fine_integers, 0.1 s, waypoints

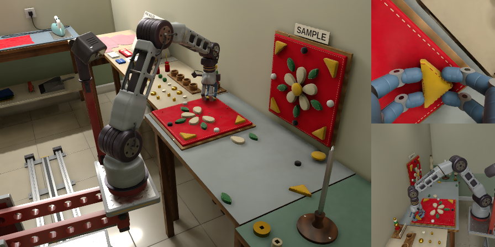R 820 297 23, 0 -1 -100, 63 78 -1, 22, tips 18 -20 130, 18 18 131, -18 19 131, -18 -20 130. Base. Camera 206 -1093 756, 28 82 -50, 93 -35 -5
81951,29730,2301,-10494,-29592,106,2235,1838,-1986,13031,1842,1848,13054,-1842,1888,13065,-1842,-1962,13006,0,0,0

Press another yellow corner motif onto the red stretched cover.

81952,29731,1001,-10358,-29645,82,745,1838,-1306,12687,1842,607,12409,-1842,598,12447,-1842,-782,12471,-2,-27,0
